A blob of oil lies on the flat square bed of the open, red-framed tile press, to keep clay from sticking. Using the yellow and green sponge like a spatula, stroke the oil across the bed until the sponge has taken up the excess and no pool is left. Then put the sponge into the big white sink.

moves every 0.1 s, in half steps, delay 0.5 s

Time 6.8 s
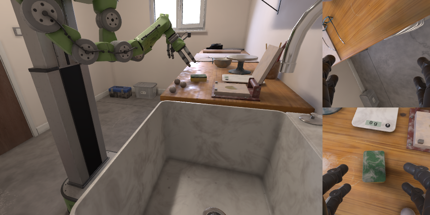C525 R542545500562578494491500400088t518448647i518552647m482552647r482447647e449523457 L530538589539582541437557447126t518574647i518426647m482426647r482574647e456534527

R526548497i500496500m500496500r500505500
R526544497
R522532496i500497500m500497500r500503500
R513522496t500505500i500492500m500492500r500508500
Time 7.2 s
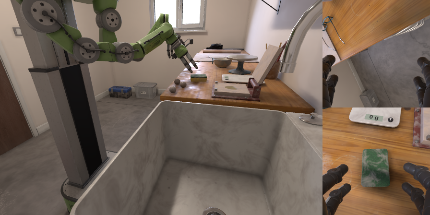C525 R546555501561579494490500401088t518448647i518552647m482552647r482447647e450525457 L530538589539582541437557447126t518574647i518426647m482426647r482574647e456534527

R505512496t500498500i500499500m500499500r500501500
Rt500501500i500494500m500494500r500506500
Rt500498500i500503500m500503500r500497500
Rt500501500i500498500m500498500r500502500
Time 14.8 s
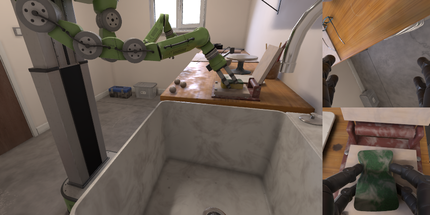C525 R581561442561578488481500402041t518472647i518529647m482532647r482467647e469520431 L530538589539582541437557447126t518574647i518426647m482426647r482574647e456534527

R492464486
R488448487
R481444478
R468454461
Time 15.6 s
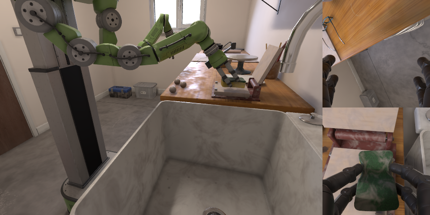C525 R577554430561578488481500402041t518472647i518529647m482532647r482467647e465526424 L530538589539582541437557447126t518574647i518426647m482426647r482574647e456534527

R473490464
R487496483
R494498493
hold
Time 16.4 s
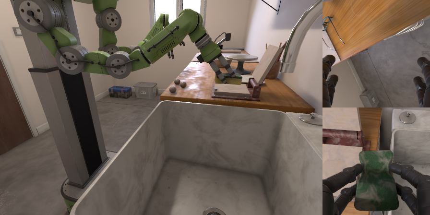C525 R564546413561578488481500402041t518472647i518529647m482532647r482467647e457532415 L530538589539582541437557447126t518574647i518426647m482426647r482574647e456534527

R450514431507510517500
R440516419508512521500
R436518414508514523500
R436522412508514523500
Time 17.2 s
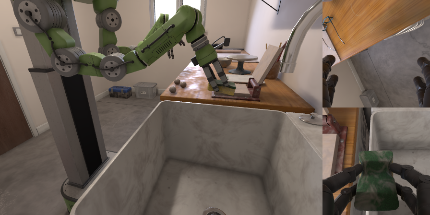C525 R551549396549586488472502404041t518472647i518529647m482532647r482467647e454533409 L530538589539582541437557447126t518574647i518426647m482426647r482574647e456534527

R467584455504508515500
R477590471503508512500
R484594482503508510500
R490596488505506509500
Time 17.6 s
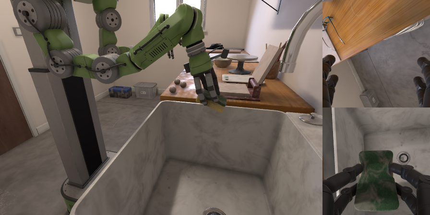C525 R539557379533594489461503408041t518472647i518529647m482532647r482467647e450532401 L530538589539582541437557447126t518574647i518426647m482426647r482574647e456534527

R491598490504504507500
R491598490502504508500
R491596490502506508500
R493596490504506505500
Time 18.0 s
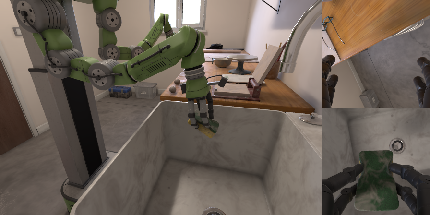C525 R532578370521597492454502411041t518472647i518529647m482532647r482467647e448538396 L530538589539582541437557447126t518574647i518426647m482426647r482574647e456534527

R493598490504506505500
R491598490502506506500
R491596490502504508500
R493590491502504506500
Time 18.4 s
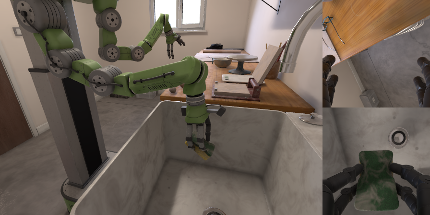C525 R531596368515599493452501412041t518472647i518529647m482532647r482467647e448542395 L530538589539582541437557447126t518574647i518426647m482426647r482574647e456534527

R495580491503504503500
R496560495503504503500
R497538497
R498516499
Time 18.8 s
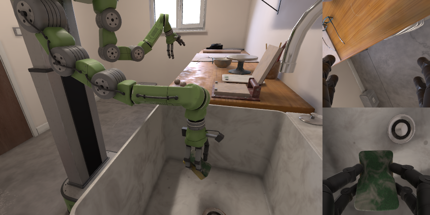C525 R529617367509600495448500415041t518472647i518529647m482532647r482467647e450544394 L530538589539582541437557447126t518574647i518426647m482426647r482574647e456534527

hold
R498498499
hold
hold
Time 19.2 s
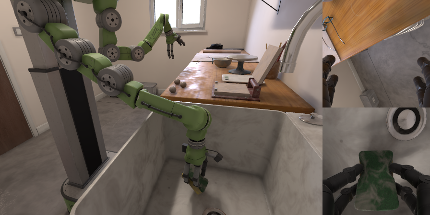C525 R528632365504600497445500416041t518472647i518529647m482532647r482467647e457540390 L530538589539582541437557447126t518574647i518426647m482426647r482574647e456534527

Re502504499
R498506501e502510499 L498508499e500508500
R498518501e504518499 L498518499e499520498
R498524499e504522499 L498524499e500526500
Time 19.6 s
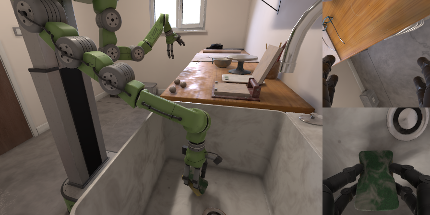C525 R528634365505600497445500416041t518472647i518529647m482532647r482467647e459539390 L529538589539582541437557447126t518574647i518426647m482426647r482574647e456534527

R498516499e502518499 L498516499
hold
hold
hold
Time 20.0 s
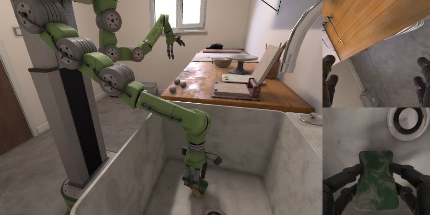C525 R528635365505600497446500416041t518472647i518529647m482532647r482467647e459540390 L530539589539582541437557447126t518574647i518426647m482426647r482574647e456534527

hold
hold
Rt500500499i500499500m500498500r500503500
Rt500492500i500506500m500504500r500496500
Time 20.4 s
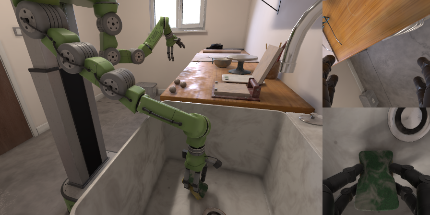C525 R528638365505600497446500416041t518472647i518529647m482532647r482467647e459544390 L530542589539582541437557447126t518574647i518426647m482426647r482574647e456538527

Rt500485500i500513500m500511500r500490500
Rt500486500i500514499m500511499r500489499
Rt500489499i500512499m500510499r500491499
Rt500495499i500506499m500505499r500495499
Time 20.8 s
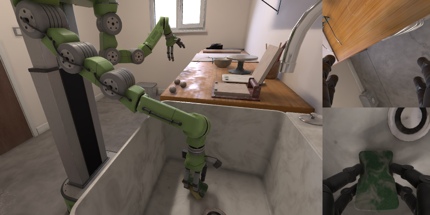C525 R528638365505600497446500416041t518472647i518529647m482532647r482467647e459544390 L530542589539582541437557447126t518574647i518426647m482426647r482574647e456538527

Rt500499500i500502500m500501500
hold
R496486501
R496470501r500501500
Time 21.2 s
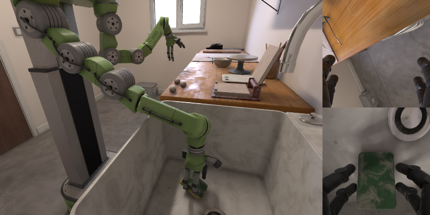C525 R528638365505600497446500416068t518457647i518542647m482542647r482458647e459544390 L530542589539582541437557447126t518574647i518426647m482426647r482574647e456538527

R496446501
R498424499
R498408499
R499398498
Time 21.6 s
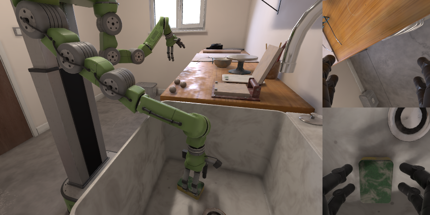C525 R528637365505600497446500416074t518455647i518545647m482545646r482454646e458544390 L530542589539582541437557447126t518574647i518426647m482426647r482574647e456538527

R499394498497500497500
R501396498493500491500
R501396498489500484500
R503394497485500477500
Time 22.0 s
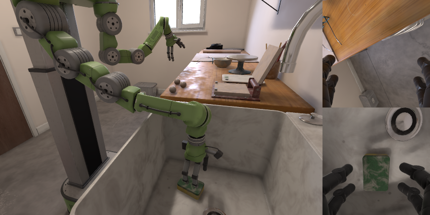C525 R528626365505600497446500416074t518455647i518545647m482545647r482455646e454547391 L529542589539582541437557447126t518574647i518426647m482426647r482574647e456538527

R503392497483500476500
R505392496483500476500
R505392496483500476500
R505392495484500473500
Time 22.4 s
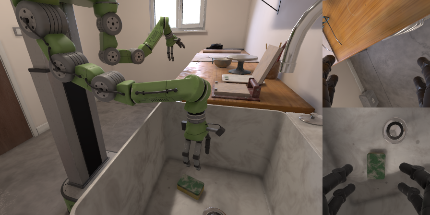C525 R529601364512599492446500416074t518455647i518545647m482545647r482455646e448547394 L530542589539582541437557447126t518574647i518426647m482426647r482574647e456538527

R505398495485500475500
R505410495486500479500
R503430497489500484500
R501452498492500488500
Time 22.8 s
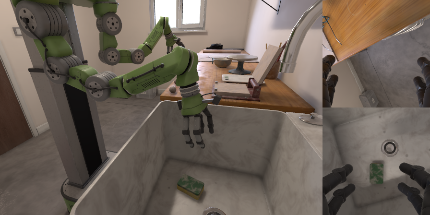C525 R530582364528594482446500416074t518455647i518545647m482545647r482455647e443547396 L529542589539582541437557447126t518574647i518426647m482426647r482574647e456538527

R499474498
hold
R498496499
hold
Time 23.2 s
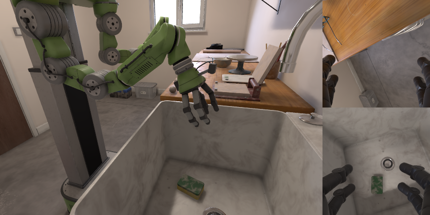C525 R532561363543586472446500416074t518455647i518545647m482545647r482455647e440546398 L529542589539582541437557447126t518574647i518426647m482426647r482574647e456538527

hold
hold
hold
hold
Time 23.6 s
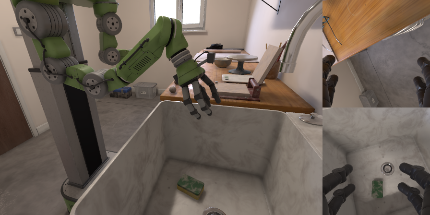C525 R532557363547583470446500416074t518455647i518545647m482545647r482455647e440546399 L530542589539582541437557447126t518574647i518426647m482426647r482574647e456538527

hold
hold
hold
hold
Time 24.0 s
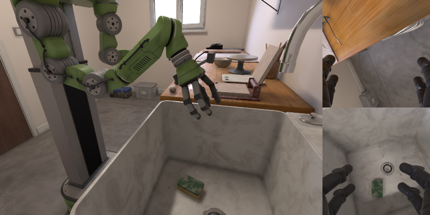C525 R532557363547583470446500416074t518455647i518545647m482545647r482455646e440546399 L530542589539582541437557447126t518574647i518426647m482426647r482574647e456538527

hold
hold
hold
hold
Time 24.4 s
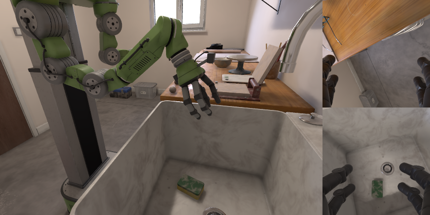C525 R532557362547583470446500416074t518455647i518545647m482545647r482455646e440546399 L530542589539582541437557447126t518574647i518426647m482426647r482574647e456538527

hold
hold
hold
hold
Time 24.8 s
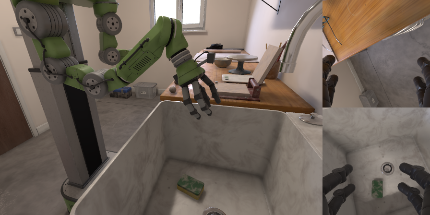C525 R532557362547583470446500416074t518455647i518545647m482545647r482455647e440546399 L530542589539582541437557447126t518574647i518426647m482426647r482574647e456538527

hold
hold
hold
hold
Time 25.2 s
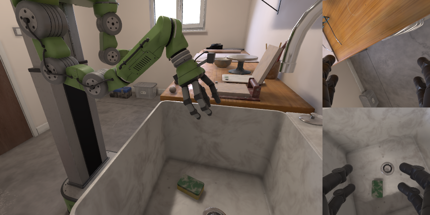C525 R532557362547583470446500416074t518455647i518545647m482545647r482455646e440546399 L530542589539582541437557447126t518574647i518426647m482426647r482574647e456538527

done
